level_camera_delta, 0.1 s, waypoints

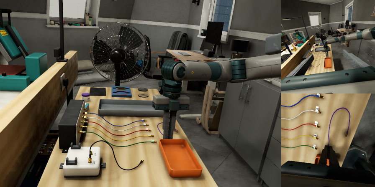R 136 428 777, 2 100 -10, 98 0 20, 8. L 247 18 314, -13 28 95, 99 -2 15, 128. Camera 442, 2 31 95, 100 -8 0

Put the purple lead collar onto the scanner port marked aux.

R500499498521500504492 L500500500500500500500
